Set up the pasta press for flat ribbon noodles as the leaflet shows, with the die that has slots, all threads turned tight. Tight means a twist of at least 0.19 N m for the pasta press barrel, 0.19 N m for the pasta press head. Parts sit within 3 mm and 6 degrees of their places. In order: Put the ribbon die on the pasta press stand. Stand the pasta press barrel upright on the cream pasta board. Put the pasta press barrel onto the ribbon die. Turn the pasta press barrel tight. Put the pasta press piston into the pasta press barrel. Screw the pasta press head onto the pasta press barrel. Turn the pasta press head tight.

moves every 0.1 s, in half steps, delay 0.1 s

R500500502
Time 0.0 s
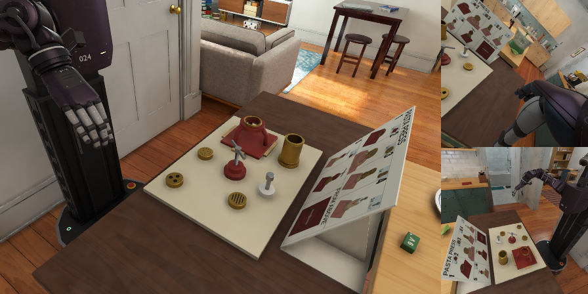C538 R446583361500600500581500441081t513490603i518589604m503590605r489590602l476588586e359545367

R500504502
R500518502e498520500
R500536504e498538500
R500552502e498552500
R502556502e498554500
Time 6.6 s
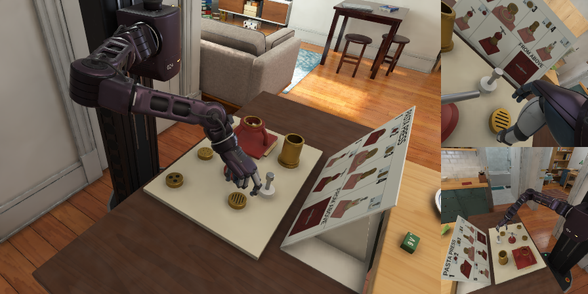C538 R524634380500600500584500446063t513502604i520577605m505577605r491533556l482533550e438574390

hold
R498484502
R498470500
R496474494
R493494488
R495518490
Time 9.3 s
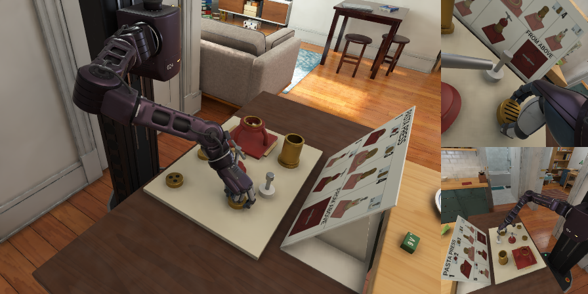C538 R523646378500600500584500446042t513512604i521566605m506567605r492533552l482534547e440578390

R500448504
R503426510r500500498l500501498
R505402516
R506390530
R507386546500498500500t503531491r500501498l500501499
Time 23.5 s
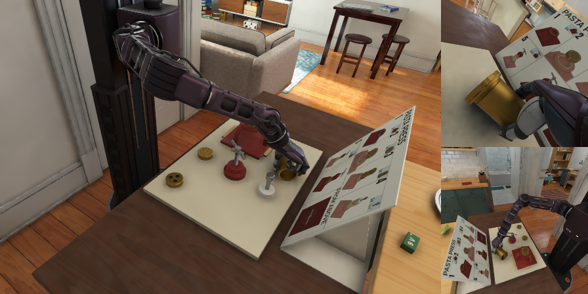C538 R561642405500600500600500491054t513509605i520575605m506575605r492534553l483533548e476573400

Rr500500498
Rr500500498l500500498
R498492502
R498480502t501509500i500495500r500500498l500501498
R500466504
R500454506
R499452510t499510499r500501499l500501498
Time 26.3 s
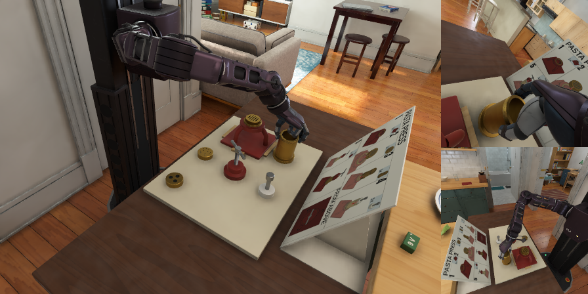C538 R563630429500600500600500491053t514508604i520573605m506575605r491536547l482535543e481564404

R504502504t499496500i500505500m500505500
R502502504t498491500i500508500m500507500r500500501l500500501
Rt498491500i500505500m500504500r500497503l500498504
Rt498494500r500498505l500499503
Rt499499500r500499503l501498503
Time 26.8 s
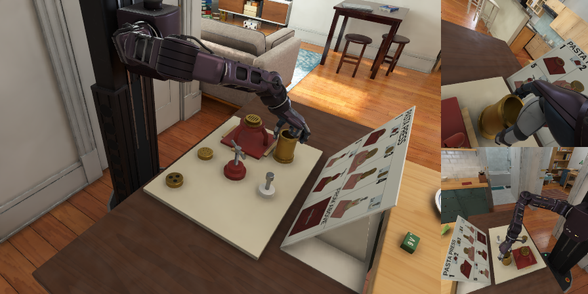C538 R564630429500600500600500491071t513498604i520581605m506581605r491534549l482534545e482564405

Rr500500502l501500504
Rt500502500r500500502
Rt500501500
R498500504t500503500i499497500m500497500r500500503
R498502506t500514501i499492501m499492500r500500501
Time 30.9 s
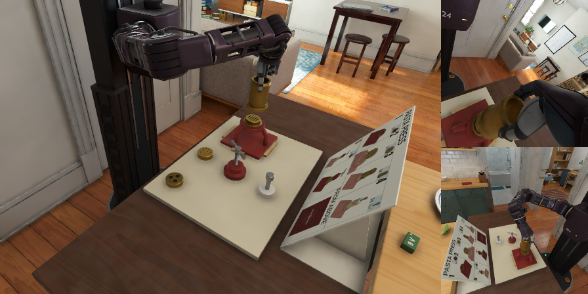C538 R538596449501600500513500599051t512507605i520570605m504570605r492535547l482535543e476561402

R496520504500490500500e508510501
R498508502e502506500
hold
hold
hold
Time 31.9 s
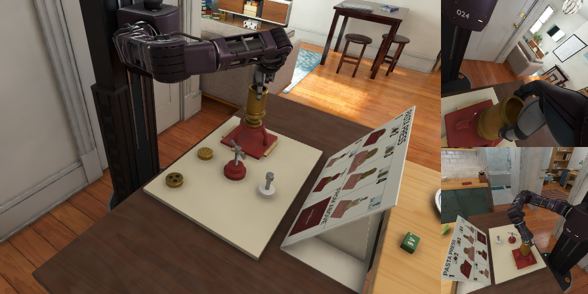C538 R537602449500600500503500600051t512507605i520570605m504570605r492535547l482535543e478564402

hold
hold
R498500504
R498508504
R498516504500502500500
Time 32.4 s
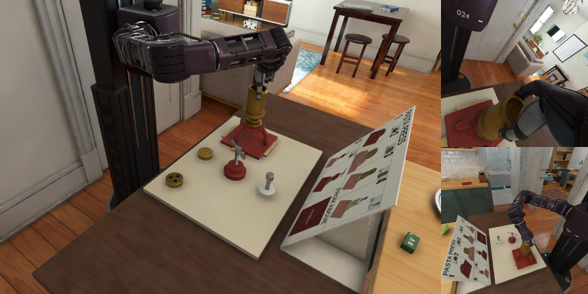C538 R537602449500600500504500600051t512506605i519570605m505570606r492536547l482535542e478564402

R500520502500506500500
R500518502500512500500
R498514504500522500500
R498508504500536500500e471494486
R498504502500550500500e465486485
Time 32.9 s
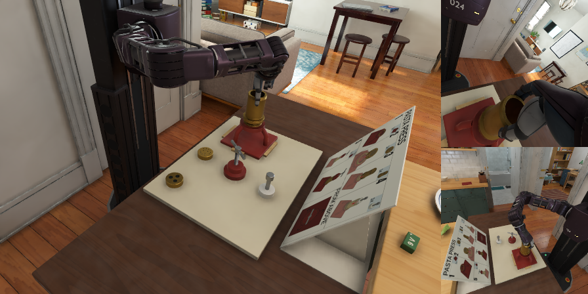C538 R537608449500600500511500599051t512506605i519570605m505570606r492536547l482535542e476566401

R498500502500568500500
R498500502498582500500
R498498502498592498500e453460491
R498496502500596498500
R498496502500598498500
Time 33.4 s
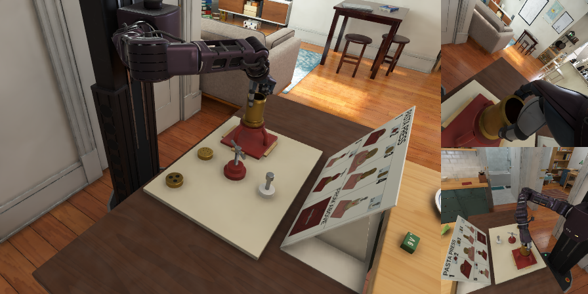C538 R537610449500600499563501577051t512507605i519570605m505570606r492536547l482535542e467561398

R496498502500598500500
R496498502500600500500e515490511
R496498502500610500500
R496498502500622500500e561472540
R496498504498628500500e576416581
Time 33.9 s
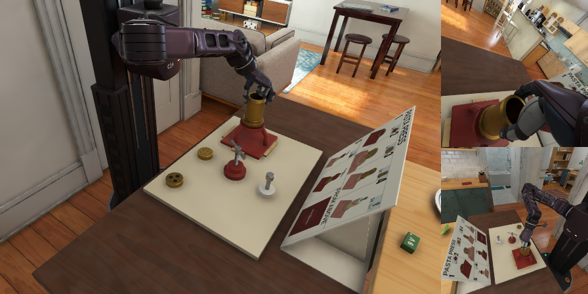C538 R537610449500600501600500505051t511507605i519570605m505571606r492536547l482535542e467554400

R496498504498630502500e579380624
R496498502498632502500e574370659
R496496502496632502500e567396670
R496496502496612500500e554444632
R496496502498588500500
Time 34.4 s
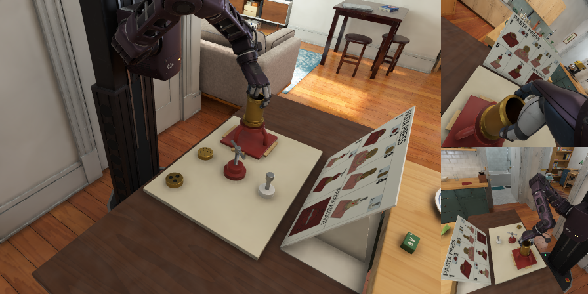C538 R537610449500600501552501415051t511507605i519570605m505571606r492536547l482535542e483530428

R496496502500550500500
R496496504498522502500
hold
hold
R496496504
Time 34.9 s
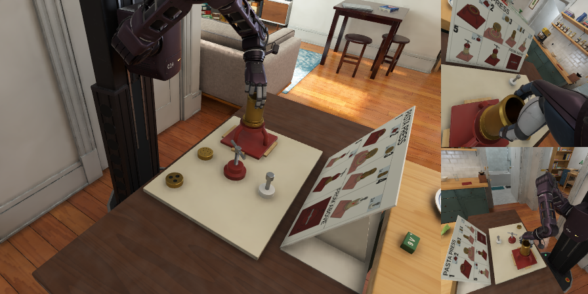C538 R537610449500600500514500401051t512507605i519570605m505571606r492536547l482535542e489528439

R496500504t502519498i499489499m500489498
R496500504500504500500t500502500i500499500m500499500
R496498504500508500500t500498500i500502500m500502500
R496498504500508502500t500496500i499504500m500504500
R498498504500496502500t500494500i499505500m500505500r500500501l500500501
R498500502500470500500t501496500i500505500r500499503l500499503
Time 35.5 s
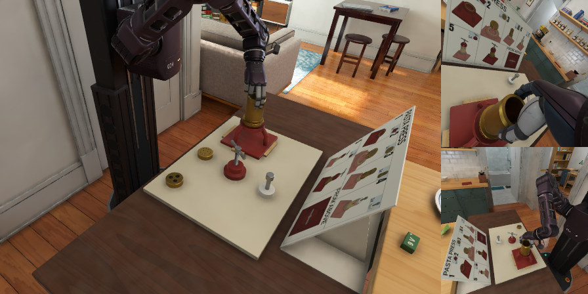C538 R537610449500600500510500401058t512504605i520574605m506574606r492536547l482535542e489528439

R498500502500438500500t501499500i500502500m500501500r500498506l501498505e470490470
R498500500500404500500t501501500i501499500r500499504l500499503
R498498502500382500500t500502500l501498503e439520402
R498498504500370500500r500500502l501499502e429568359
R498500502500370500500l501499502e426606347
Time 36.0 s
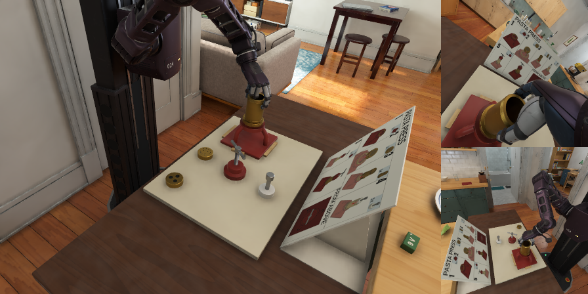C538 R537610450500600500570500429062t513502605i520576605m506576606r492534552l482533547e481528428

R500500498500370500500
R500500498500378498500r500500502l500500501
R500498504502388498500
R500498504502400500500
R502498502502404500500l500501501e485570465
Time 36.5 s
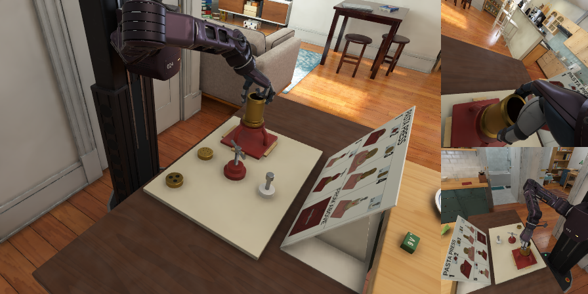C538 R536610449499600499598501522061t512503605i520576605m506576606r492534555l482532549e466546403

R502500500502402500500e503600464
R500502498502398500500e520602474
R500500500500388500500
R500500504500382500500t500504500i500496500m500495500
R500498506502398500500
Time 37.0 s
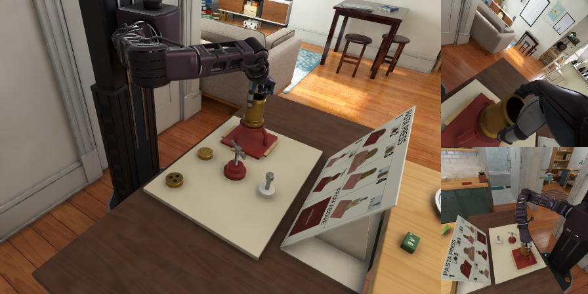C538 R537610449500600499547501588061t512503605i520576606m506576606r492534555l482533550e468565397

R500500504502430500500i500496500
R500500502500484500500t500501500i499500500m500499499
R498500502498536500500t500514499i499494500m500493498r500500499l500500499e475486490
R498498502498584500500t501527496i499488499m500487497r500500497l500500498
R498498502498612500500t503533493i499484498m499484496
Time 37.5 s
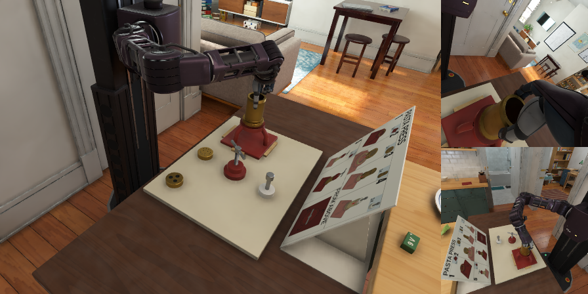C538 R537610449500600500526500596053t512506605i520572606m506572605r492534555l482533550e475569400

R498498502500616498500t504529495i499486499m499485497l501500498e441446488
R498498504500610498500t504525496r500500498l501500498
R498498504500606498500t503519498i499489499m500489499r500500498
R498498504500604500500t502513499i499492499m500491499r500500498l500500498e505470512
R498498504500606500500t502509500i499494500m500493500r500500498l500500498
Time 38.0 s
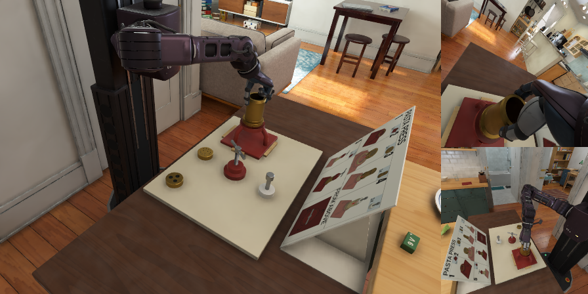C538 R537610449499600500593501538052t512508605i520571605m505572605r492534551l483533547e464557398

R498500504500614498500t502506500i499495500m500494500r500500498
R498500504498624498500t502505500i499496500m500495500r499501498l500501498e569438559
R498500506498628500500t502509500i499493500m500492499e578396599
R498500504498630500500t502515498i499490499m500489498e577368641
R498498504496630500500t503519498i499488499m500487498r500501499l500501499e568378663
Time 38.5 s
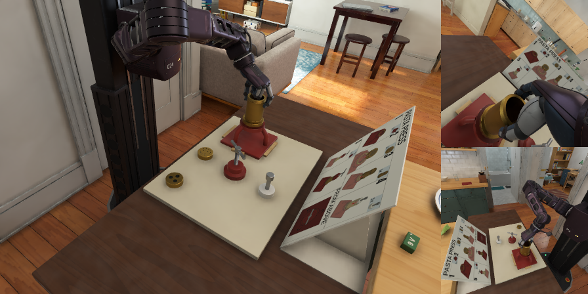C538 R537610449499600501583501444053t512507605i520572605m505572605r491535548l482534544e476545409

R498498502496628500500t502514499i499492500m500491499e560408664
R498498502498606500500t500504500i500498500m500498500
R498496502498576498500t499498500i500502500m500502500r500499501l500499501e533488566
R498498502498542500500t499496500i500503500m500503500
R498498502498518500500
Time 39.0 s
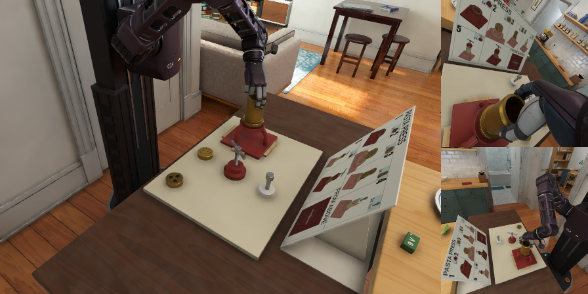C538 R537610449500600500512500401056t512506605i520574605m505573605r492535548l482534544e488528438

hold
Rr500500502l500500501
Rt501499500r500499503l501499503
Rr500499503l500500503
Rr500498503l500500503
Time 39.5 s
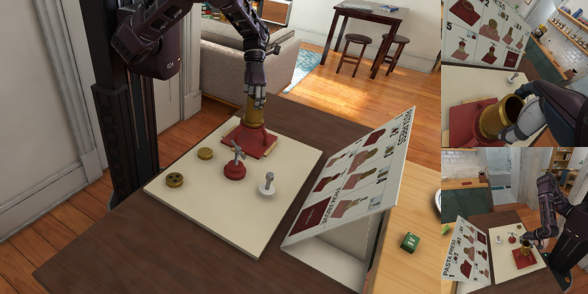C538 R537610449500600500508500400060t512503605i520575605m505575606r492534551l482533546e490528440

R500500502r500500502l500500502
Rr500500502
Rl500500501
Rr500500502
Rl501500501
Rr500501501
R500498502500484500500
R500498502500462500500
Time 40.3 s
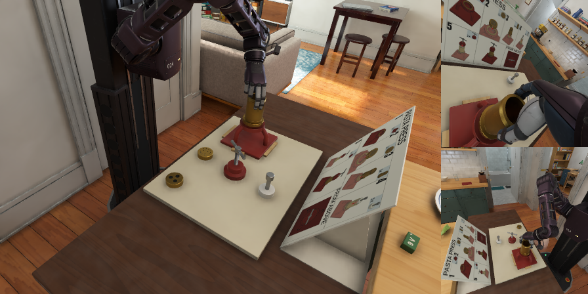C538 R537610449500600500508500400060t513503605i520575605m505575606r492533555l482533550e490528440

R500498502500428500500
R498500502500398500500
R496500502500378500500e436532388
R496500502502374500500e429576355
R500500500502372500500e423604351
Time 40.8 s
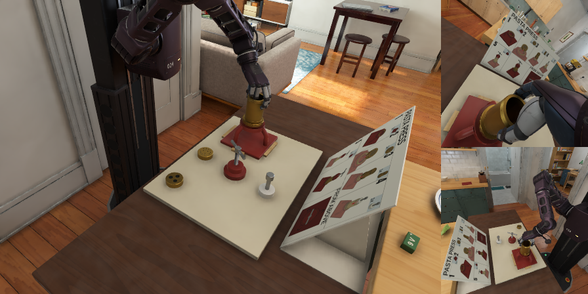C538 R537610449499600500566500425060t513503605i520575605m505575606r492534555l482533550e481529427

R500500498500374500500
R500500500500378498500
R500498504502390498500
R502498502502402498500e469554460
R502498502502404500500e489582461
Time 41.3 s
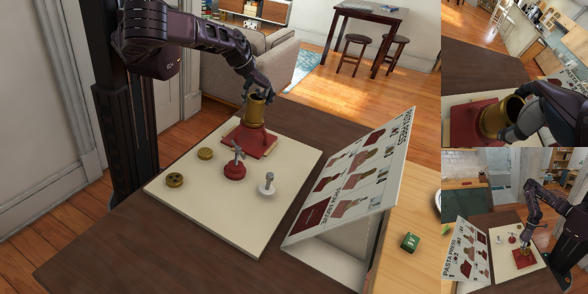C538 R537610449499600499598501517060t513503605i520576605m505576606r492534555l482533550e465546403

R502500500502402500500e507606465
R500502500502396502500
R500502500500386500500
R500500504500384500500t500505500i500495500m500495500
R500500506502402500500e560524524
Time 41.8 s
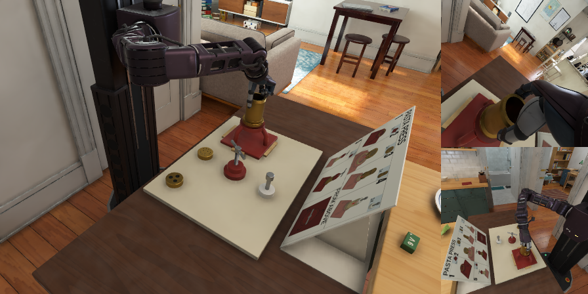C538 R537610449499600499552501585060t513503605i520576605m505576606r492534555l482533550e469565398

R500498504502440500500t500501500i500499500m500499500
R498498502500494500500t500512500i500495500m500495499r500500499l500500499
R498500502498548500500t500526497i499489500m500489498r500500497l500500498
R496500502498592500500t502534493i499484499m500485497
R498500502498612498500t503531494l500500498e434456481
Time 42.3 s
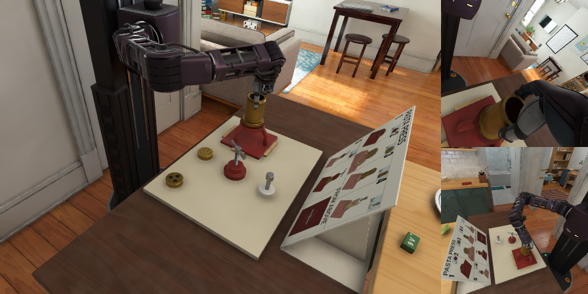C538 R537610449499600500522500597052t512507605i520572605m505572605r492534554l482533549e474568400

R498498504500614498500t504528495r500500498l500500498e445436494
R498498504500606498500t504523496i498487499m500488498r500500498
R498500504500600500500t504517498i498491499m500491499r500500498l501500498
R498500504500598500500t504512499i499493499m500494499r500500498e507480510
R498500504500602500500t503508500i499495500m500496500r500500498l500501498
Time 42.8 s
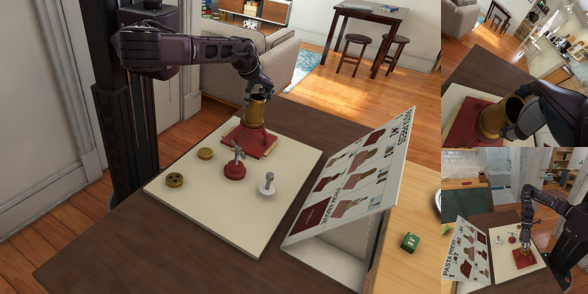C538 R537610449500600500590501544052t511508605i520572605m505572605r492534551l482534546e464556398

R500500504500614498500t503505500i499496500m501497500r500501498
R500498506498624500500m501496500r500501499e571440559
R500500506498628500500t502511499i499493500m500493499e580398598
R500500506498630500500t503517498i499490499m500490498r499501500e579370639
R498500502496630500500t503521497i499488499m500488498r499501499l500500499e569374669
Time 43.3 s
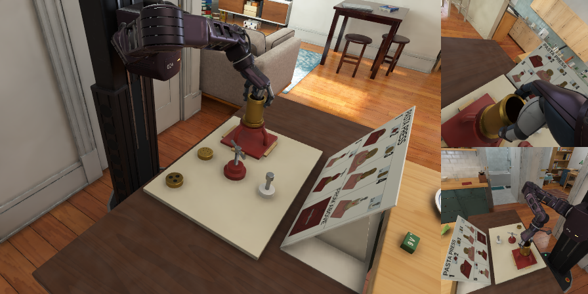C538 R537611449499600501588501453053t512507605i520572605m505573605r492534548l482534544e476545409

R500498502496626500500t502514499i499492500m500492499e560416654
R500496502496604500500t500503500i500498500m500498500r501500500l501500500
R500498502498572500500t499498500i500501500m500501500r501499501l500500501
R498498500498516500500t500496500i500503500m500503500
R498498500500464500500e483492485
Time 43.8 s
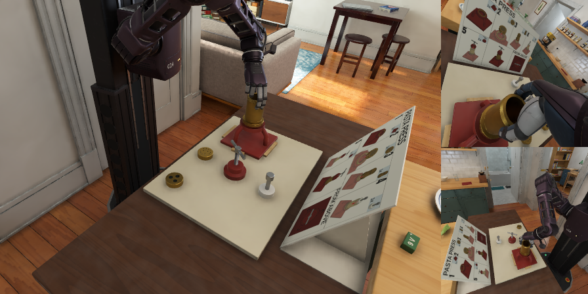C538 R537611449500600500517500401054t512506604i520573605m505573605r492535548l482535544e489529437

R498498502500416500500
R498498502500388500500t500499500r500500502l500500501
R498500502500374500500r500500503l501499503e433548377
R498500502500370500500m501500500r500499503l500499503e425594349
R500500500502372500500r500499503l500500502e421610361
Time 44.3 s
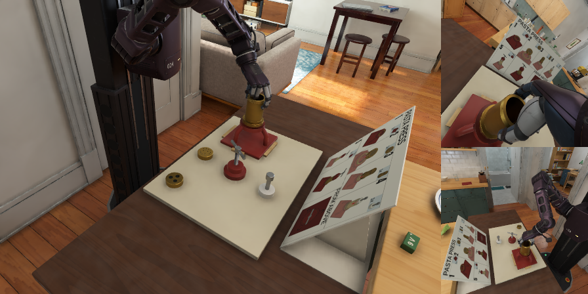C538 R537610450499600500574501433060t512503604i520575605m505576605r492534550l482534545e479530424

R500500498500374498500r499500502l500500501
R500498500500386498500r499500503l501499503
R500498504500396498500r500500502l500500501
R502498504502404500500l500500501e482556467
R502500502502404500500l500500501e497584466
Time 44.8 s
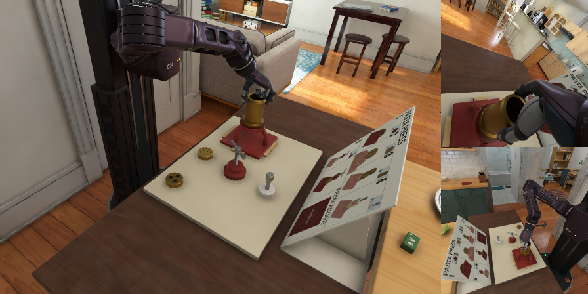C538 R537610449499600499597501525060t512503604i520575605m505576605r492533555l482533549e465548402

R502500498502404500500e512600471
R500502498502396500500
R500500502500384500500t500502500i500497500m500498500
R500500506500392500500t501505500m500497500
R500498506502412500500t500501500i500498500m500499500
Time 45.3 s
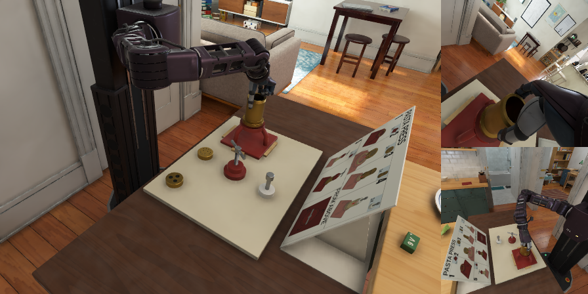C538 R537610449500600499545501589059t512504604i520575605m505575605r492533555l482533550e470567398

R498500502502444500500t500507500i500496500m500496500
Rt501520498i499490500m500491499r500501498l500500498
Rt502532494i499484499m499485497r500500497
Rl501500498
R500500504498500500500t501527495r500500498l501500498
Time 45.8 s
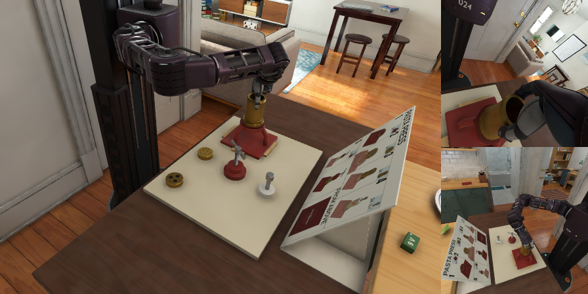C538 R537610449500600501504499600052t513507604i520572605m505572605r492534553l482533549e478571401

R500500504498506500500t500518498i499489500m500491499r500500498
R500500504498528500500t499513499i500492500m501493499r500500498l500500498e477488490
R500500502498558500500t499510500i500494500m501495500r500500498l500500498
R500500500498592500500t500508500i499496500m500497500r499500498
R500500500500612498500r499501498l500501498e434460479
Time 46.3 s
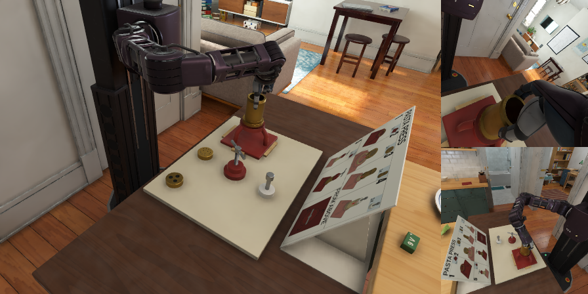C538 R537610449500600500521500598053t512506605i521571606m506572605r492533550l482533546e475569400

R498500502500614498500t501513499i499494499m499494499
R498500502500610498500t501519498i499490499m500491498
R500500502500604500500t502522497i499488499m500489498r500501499l500501499e485448509
R500500502500604498500t503520498i499489500m500490499e503444520
R500500502500606500500t503517498i498491499m500492499r500501499
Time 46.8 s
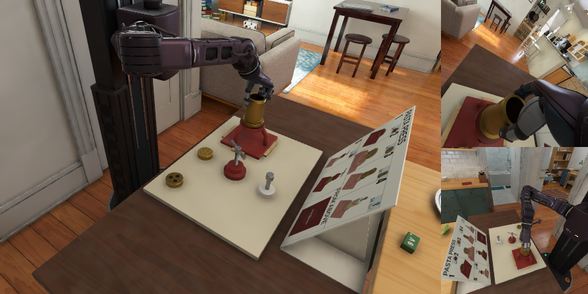C538 R537611449499600500590501544052t512507605i521571605m505572605r491534548l482534544e464558398

R500500502500616500500t502513499i498492500m500493499r500501499
R500500504500626500500t502512499i499493499m500494499e573446561
R500500504498630500500t502511500i499493500e582408600
R500500504498630500500r500501500e579380641
R498500502498630500500t502511500e570386663
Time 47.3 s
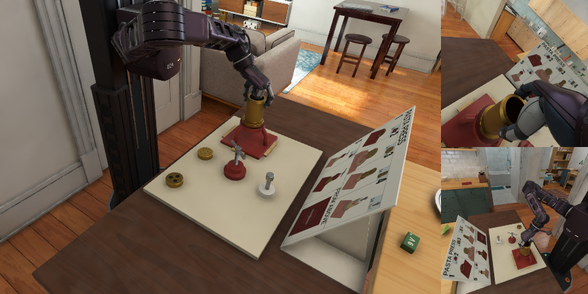C538 R537611449500600501587501451053t512507605i520572605m505572605r492536547l482535543e476544410

R498498502498624500500t501507500i499496500m500496500e559424648
R498498502498604500500t500502500i500499500m500499500r500499500
R498500502498566502500t500498500i500501500m500501500
R498500502500510502500t500496500i500503500m500503500
R498500502500458502500e481492483
